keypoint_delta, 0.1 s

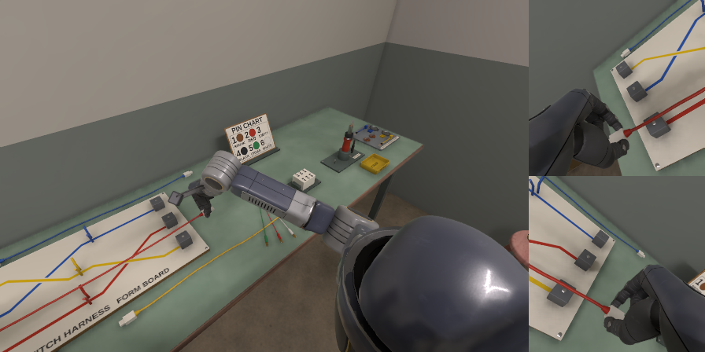R -173 532 488, 1 100 0, -65 0 76, 5, tips 15 32 125, 16 60 126, 6 45 63, -10 43 56, -22 41 51. L -628 531 92, 1 100 0, 66 -1 -75, 4, tips 15 -34 124, 16 -62 125, 6 -45 63, -10 -42 56, -22 -42 51. Base. Head -41 39. Camera 654, 0 64 77, 100 0 0

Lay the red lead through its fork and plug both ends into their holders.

R485502508495500506502500498t502519494i503482494m500500500r500500500l500500500 L484502508495500506501499499t501483494i502516494m500500500r499499499l500500500 B500500500
